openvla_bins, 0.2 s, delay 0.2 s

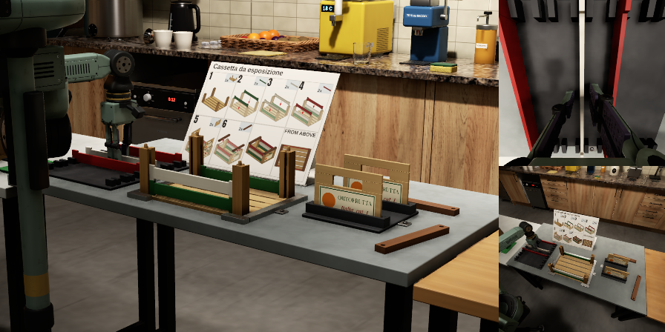R -341 -26 2194, -1 97 24, -61 18 -77, 26. Base. Camera 522, 1 -97 -24

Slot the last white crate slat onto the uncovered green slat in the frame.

128 128 128 128 128 128 0 128 128 128
